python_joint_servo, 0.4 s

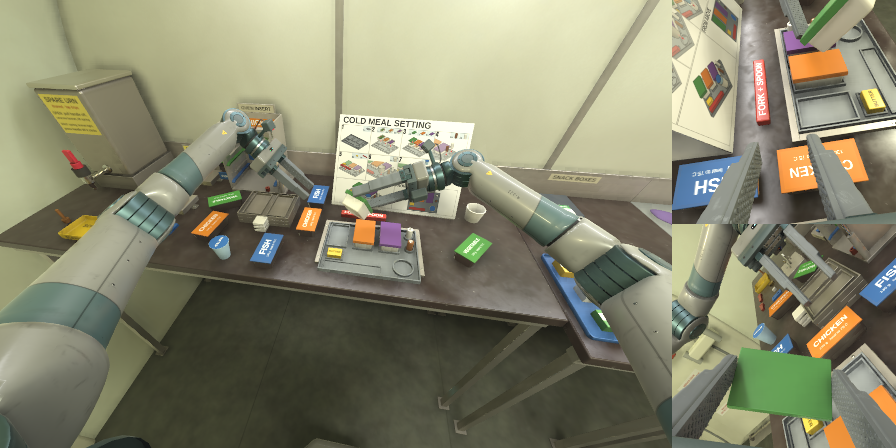R joints 71 28 -66 77 -50 62 -8, 676 36 156, -15 92 -35, 56 -22 -80, 94. L joints 71 34 -50 59 -76 90 -69, 753 209 114, -2 -72 -70, -100 2 1, 47. Torso joints 692. Base. Camera 140 15 544, 73 12 -67, 17 -99 0
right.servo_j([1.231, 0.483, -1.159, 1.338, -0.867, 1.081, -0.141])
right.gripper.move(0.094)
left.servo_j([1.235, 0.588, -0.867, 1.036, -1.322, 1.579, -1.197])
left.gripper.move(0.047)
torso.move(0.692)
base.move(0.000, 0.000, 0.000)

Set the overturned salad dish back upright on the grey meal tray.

right.servo_j([1.331, 0.425, -1.225, 1.364, -1.082, 1.119, -0.402])
right.gripper.move(0.089)
left.servo_j([1.235, 0.589, -0.868, 1.041, -1.327, 1.575, -1.191])
